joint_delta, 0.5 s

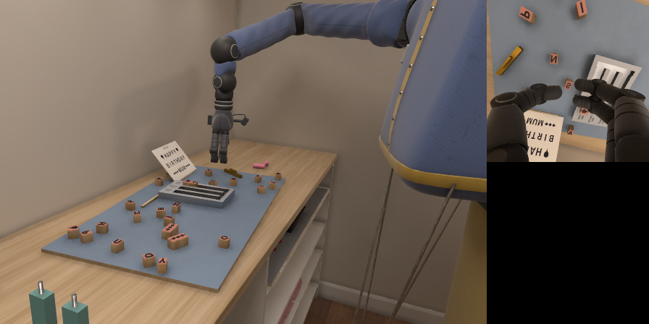R joints 100 51 -116 119 -71 -4 59, 643 -296 108, 1 1 -100, -12 99 1, 18, tips 0 -21 158, 15 20 160, -15 19 160. Torso joints 801. Base. Camera 328 868 455, 19 -94 -28, -98 -21 5

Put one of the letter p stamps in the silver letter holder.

R491568511542479482973499i500500500m500500500 B500500500
